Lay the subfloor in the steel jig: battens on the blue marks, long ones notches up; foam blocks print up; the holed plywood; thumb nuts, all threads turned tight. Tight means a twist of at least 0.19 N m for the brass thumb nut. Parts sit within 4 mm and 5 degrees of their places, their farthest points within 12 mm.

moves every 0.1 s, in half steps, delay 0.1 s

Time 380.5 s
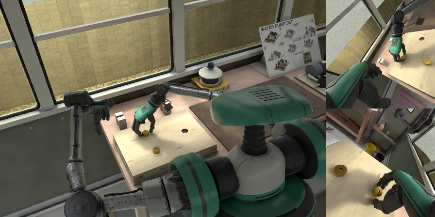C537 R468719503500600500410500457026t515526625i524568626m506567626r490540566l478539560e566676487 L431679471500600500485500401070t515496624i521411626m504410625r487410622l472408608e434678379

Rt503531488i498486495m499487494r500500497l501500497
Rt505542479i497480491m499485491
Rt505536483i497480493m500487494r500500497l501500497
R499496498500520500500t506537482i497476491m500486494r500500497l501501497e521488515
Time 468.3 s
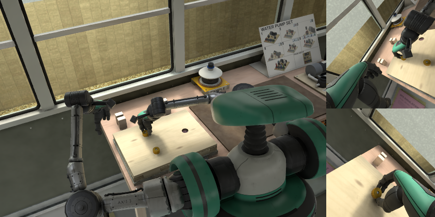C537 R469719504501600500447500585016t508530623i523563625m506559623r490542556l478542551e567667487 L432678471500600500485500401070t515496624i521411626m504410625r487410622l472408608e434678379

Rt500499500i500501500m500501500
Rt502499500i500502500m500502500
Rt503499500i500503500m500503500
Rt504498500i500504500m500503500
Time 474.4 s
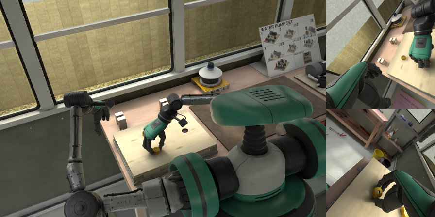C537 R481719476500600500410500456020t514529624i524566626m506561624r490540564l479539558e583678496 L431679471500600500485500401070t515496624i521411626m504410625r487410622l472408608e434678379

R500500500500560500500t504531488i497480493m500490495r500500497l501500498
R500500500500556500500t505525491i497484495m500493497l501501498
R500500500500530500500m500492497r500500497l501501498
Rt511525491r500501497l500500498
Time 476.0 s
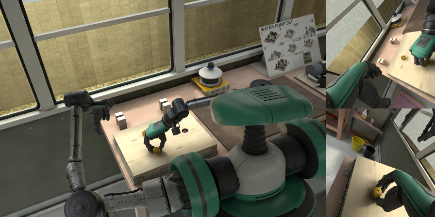C537 R481719477500600500400500506017t510530624i524565626m506559624r490543556l478542551e586669497 L431679471500600500485500401070t515496624i521411626m504410625r487410622l472408608e434678379

R500502494500546500500t513515496
R500500492498524501500m500499499e493484496
Rt515518494i498487496m500497499
R497500490t515521493i498485495m500496499
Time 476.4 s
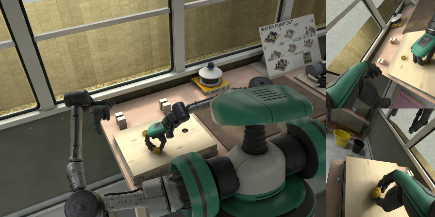C537 R481719477500600500404500527015t510530624i523564626m506558623r490543556l478542551e585666497 L431679471500600500485500401070t515496624i521411626m504410625r487410622l472408608e434678379

Rm500497499
R497500488500510500500t515520493i498486495
R497500488499532498500t515519494
R497500488499544498500t515518494m500501500
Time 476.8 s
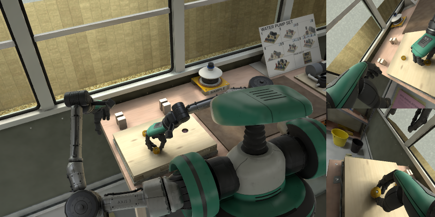C537 R481719477500600500407500535013t510531623i523563625m506555622r490543556l478542551e584665496 L432679471500600500485500401070t515496624i521411626m504410625r487410622l472408608e434678379

R497500488500532500500t515517494i498487496
Rt515516495i498488496m500502500
Rm500501501
Rt515515496
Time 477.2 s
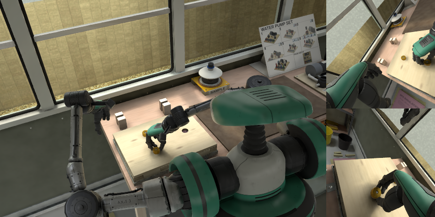C537 R481719477499600500413499548013t509532623i523563625m506557622r490543556l478542551e582664495 L432679471500600500485500401070t515496624i521411626m504410625r487410622l472408608e434678379

Rt513513496i499490497
R494492487t506505499i500496499m500500499
R496484487t500501500i501500500
R496474487t500501500i499500500
R497466490t502501500i499500500
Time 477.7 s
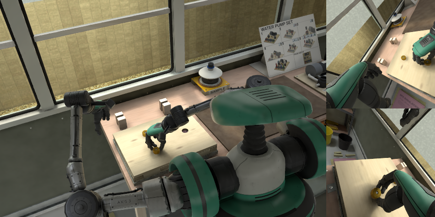C537 R481717476500600500412500548017t507529624i524564626m506557622r490543556l478542551e582663495 L431679471500600500485500401070t515496624i521411626m504410625r487410622l472408608e434678379

R500466494t502501500i499501500m500501500
R505470496t502497500i500503500m500504501r500499502l500499501
R519466493499500498500t504490501i501509500m500512503r500498504l501498503
R536456488t505486501i501514500m500518503r500497505l501497504e528472504
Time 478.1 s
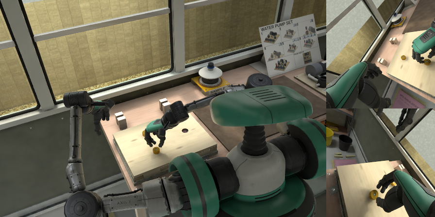C537 R482710475500600500412500548022t510527624i523567626m506562623r490542558l478541552e583661495 L431679471501600500485500401070t515496624i521411626m504410625r487410622l472408608e434678379

R558450479t504483501i501517500m500521502r500499506l501499505e544468508
R580448473t503487500m501515501e562470511
R589454470m501509500r500500504l500499503e568476512
R590456472l500500502e569474507
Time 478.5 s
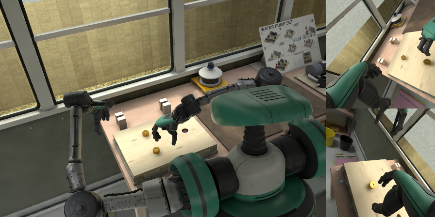C537 R498699470499600500413499548059t515510624i524584626m507584625r490541564l479539558e594655497 L431679471501600500485500401070t515496624i521411626m504410625r487410622l472408608e434677379

R574468476l500500502
R553476483r500500502
R528488490
hold
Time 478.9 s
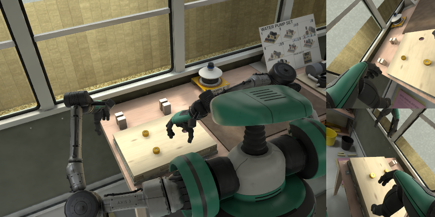C537 R508695467500600500413499548060t515509624i524584626m507584625r490540566l479539559e603652498 L431679471500600500485500401070t515496624i521411626m504410625r487410622l472408608e434678379

hold
hold
R500498500
hold
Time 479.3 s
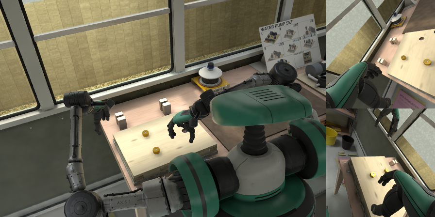C537 R508695467500600500412500548060t515509624i524584626m507584625r490540566l479539559e603652498 L431679471500600500485500401070t515496624i521411626m504410625r487410622l472408608e434678379

hold
hold
hold
hold
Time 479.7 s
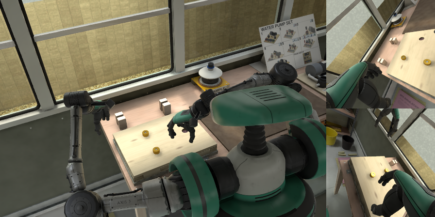C537 R508695467500600500412500548060t515509624i524584626m507584625r490540566l479539559e603652498 L431679471500600500485500401070t515496624i521411626m504410625r487410622l472408608e434678379

hold
hold
hold
hold
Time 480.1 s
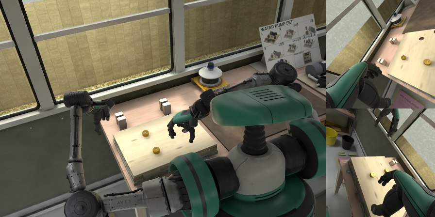C537 R508695467500600500412500548060t515509624i524584626m507584625r490540566l479539559e603652498 L431679471500600500485500401070t515496624i521411626m504410625r487410622l472408608e434678379

done
